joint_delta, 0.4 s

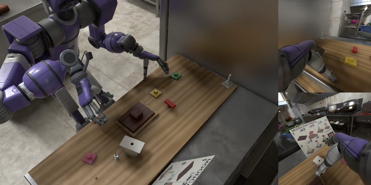R joints 115 61 -76 144 -143 101 -33, 500 -183 232, 62 36 -70, 53 -85 3, 96, tips 15 -12 123, 21 106 124, 4 106 125, -13 107 122. L joints 4 10 5 145 -3 -56 58, 419 219 37, 56 -34 -76, -72 -65 -25, 96, tips 24 10 124, 21 -106 124, 4 -106 125, -13 -107 122. Torso joints 366. Base. Camera 988 -535 973, -45 49 -75, 77 64 -5

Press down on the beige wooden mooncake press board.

R502499502496506499497500 L498489489485478516497500t487504499 T499 B500500500
